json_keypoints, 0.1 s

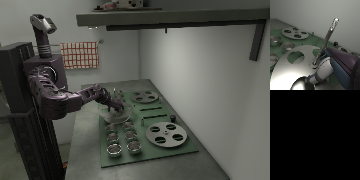R 416 -98 913, -5 39 -92, 99 15 1, 43, tips 13 2 105, 12 77 106, 6 38 53, -9 36 47, -18 35 43. Base. Camera 499 -1017 1424, 3 92 -39, 100 -4 -3
{"arm": {"points": [422.0, -144.1, 1023.0, 385.0, -102.4, 912.2, 447.1, -92.7, 912.9], "thumb": [12.6, 2.0, 104.9], "index": [12.5, 77.0, 106.3], "middle": [5.6, 37.8, 52.8], "ring": [-9.0, 35.8, 47.3], "little": [-18.4, 35.2, 43.0]}, "base": [0.0, 0.0, 0.000]}

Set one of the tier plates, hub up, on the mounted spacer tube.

{"arm": {"points": [421.6, -144.7, 1024.7, 391.4, -102.0, 914.0, 439.8, -94.4, 914.5], "thumb": [12.6, 2.5, 104.9], "index": [12.5, 76.5, 106.3], "middle": [5.6, 37.3, 53.4], "ring": [-9.1, 36.0, 47.2], "little": [-18.1, 35.2, 43.0]}, "base": [-0.1, -0.1, 0.000]}
